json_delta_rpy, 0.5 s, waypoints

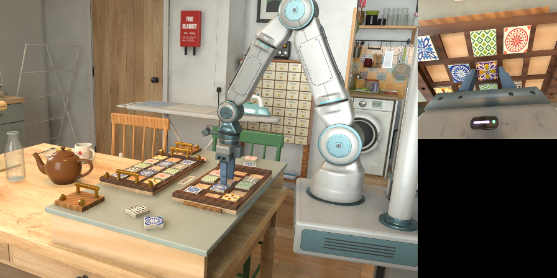R 394 -74 144, 0 0 -100, -20 -98 0, 51. Base. Camera 201 1093 556, 21 -95 -23, -97 -23 4

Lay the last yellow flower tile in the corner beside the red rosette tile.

{"arm": {"position": {"x": 69.7, "y": -75.1, "z": 23.5}, "rotation": {"roll": 0.0, "pitch": 0.0, "yaw": -17.8}, "grip": 0.59}}
